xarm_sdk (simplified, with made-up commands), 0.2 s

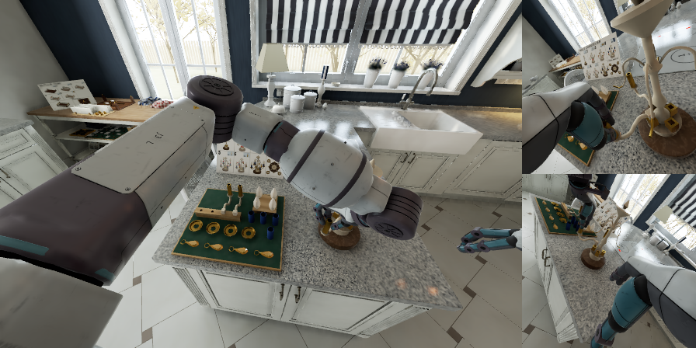R 430 -521 244, 0 -1 -100, 77 64 -1, 119, tips 21 -14 152, 30 130 154, 6 130 154. L 523 -136 193, 8 -1 -100, -71 -70 -5, 9, tips 21 -44 153, 29 -71 154, 5 -75 154. Base. Head 13 40. Camera 128 18 697, 75 17 -64, 22 -98 0
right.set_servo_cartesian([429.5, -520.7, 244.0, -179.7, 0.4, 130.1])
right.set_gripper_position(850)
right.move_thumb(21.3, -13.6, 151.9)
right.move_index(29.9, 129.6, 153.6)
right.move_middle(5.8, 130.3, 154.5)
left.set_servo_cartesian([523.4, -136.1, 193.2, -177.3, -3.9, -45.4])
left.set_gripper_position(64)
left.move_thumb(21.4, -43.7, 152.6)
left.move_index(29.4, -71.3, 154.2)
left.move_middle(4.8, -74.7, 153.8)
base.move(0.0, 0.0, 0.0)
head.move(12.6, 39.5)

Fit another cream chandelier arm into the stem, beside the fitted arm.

right.set_servo_cartesian([429.2, -520.6, 244.3, -179.7, 0.4, 130.1])
right.move_thumb(21.2, -13.5, 151.9)
right.move_index(30.0, 129.5, 153.6)
right.move_middle(5.7, 130.2, 154.5)
left.set_servo_cartesian([524.0, -136.4, 193.1, -177.3, -3.6, -45.4])
left.set_gripper_position(0)
left.move_thumb(23.5, -61.9, 146.3)
left.move_index(29.2, -59.7, 149.9)
left.move_middle(5.9, -66.0, 150.1)
base.move(-0.1, 0.2, 0.0)
head.move(12.4, 39.5)
